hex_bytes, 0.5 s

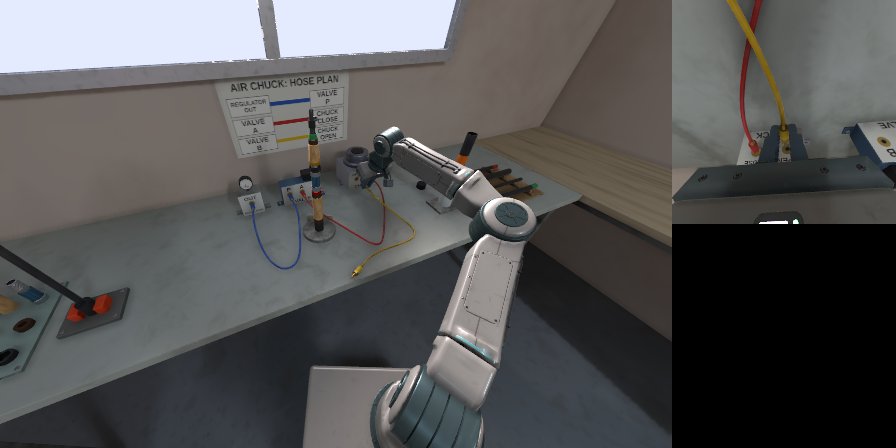R 115 472 722, -17 90 40, -92 0 -39, 13. Base. Camera 540, 0 68 73, 100 0 0

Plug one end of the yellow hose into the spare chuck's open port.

7898098B5800800800FF1800800800
